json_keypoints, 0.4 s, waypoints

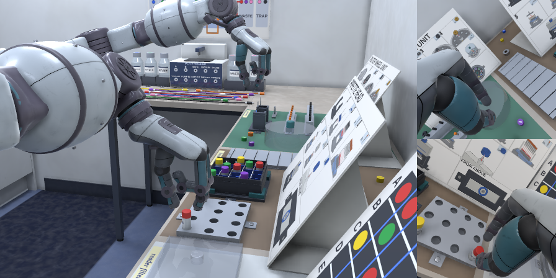R 693 89 74, 6 0 -100, 100 -5 6, 13, tips 22 35 154, 23 81 155, 8 54 93. L 723 674 201, -1 0 -100, -97 25 1, 1, tips 21 -42 153, 24 -73 155, 9 -55 93. Camera 906 -564 407, -24 92 -30, 97 25 0
{"right": {"points": [685.7, 88.9, 193.3, 676.9, 89.8, 72.5, 709.5, 88.2, 74.5], "thumb": [21.6, 34.7, 153.8], "index": [23.2, 81.3, 155.0], "middle": [8.3, 54.3, 92.7]}, "left": {"points": [723.5, 674.7, 321.1, 712.4, 676.9, 201.1, 732.7, 671.6, 201.0], "thumb": [21.4, -42.5, 152.7], "index": [24.0, -73.0, 154.7], "middle": [8.9, -54.6, 93.2]}}

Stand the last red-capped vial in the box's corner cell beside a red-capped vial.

{"right": {"points": [684.9, 88.7, 174.1, 676.1, 89.5, 53.3, 708.8, 87.9, 55.4], "thumb": [21.8, 34.7, 153.9], "index": [23.1, 81.6, 155.0], "middle": [8.2, 54.3, 92.8]}, "left": {"points": [723.8, 674.4, 321.0, 712.9, 676.6, 201.1, 732.8, 671.4, 200.9], "thumb": [21.4, -42.2, 152.7], "index": [23.5, -73.0, 154.6], "middle": [8.9, -54.7, 93.3]}}
